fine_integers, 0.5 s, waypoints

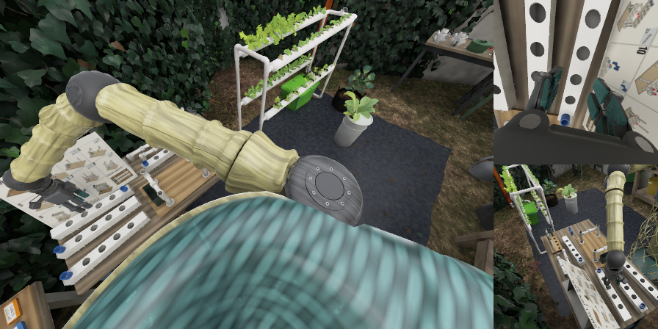R 855 180 133, 0 -1 -100, 97 -23 0, 56. Base. Camera 93 -56 852, 34 -44 -83, -80 -60 0
85510,17955,13277,24549,19517,-75,5596,0,0,0

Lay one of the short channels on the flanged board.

86144,18902,7825,24205,19941,60,5596,1,0,-2
